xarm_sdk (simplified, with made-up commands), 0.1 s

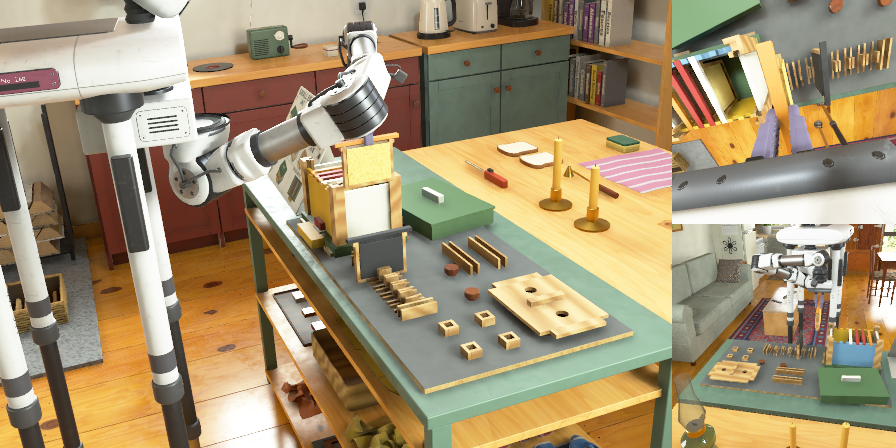R 609 158 308, 1 0 -100, 14 -99 0, 13. Base. Camera 236 -1453 807, 16 91 -39, 98 -21 -7
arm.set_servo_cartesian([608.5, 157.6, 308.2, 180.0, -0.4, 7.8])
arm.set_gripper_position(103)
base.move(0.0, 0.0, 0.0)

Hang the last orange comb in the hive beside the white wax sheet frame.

arm.set_servo_cartesian([605.9, 211.2, 319.9, 180.0, -0.5, 7.3])
arm.set_gripper_position(52)
base.move(-0.2, -0.1, 0.0)
